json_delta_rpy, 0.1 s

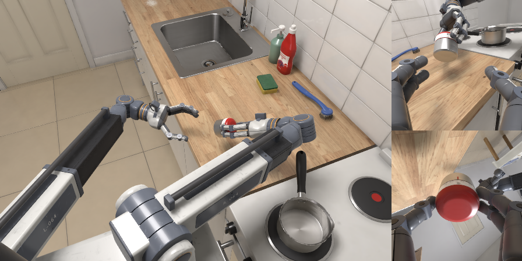R 363 -501 1026, 69 55 -46, -38 83 42, 54, tips 0 -36 145, 12 35 146, -12 36 146. L 436 -379 1017, -65 -76 -8, -73 65 -22, 83, tips 0 51 146, 12 -50 147, -12 -50 147. Camera -208 -185 1755, 62 -21 -75, -36 -93 -4

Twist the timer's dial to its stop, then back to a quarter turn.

{"right": {"position": {"x": 1.5, "y": 8.4, "z": 0.2}, "grip": 0.32}, "left": {"position": {"x": -8.2, "y": -11.6, "z": -2.5}, "rotation": {"roll": -0.1, "pitch": 0.0, "yaw": 0.2}}}
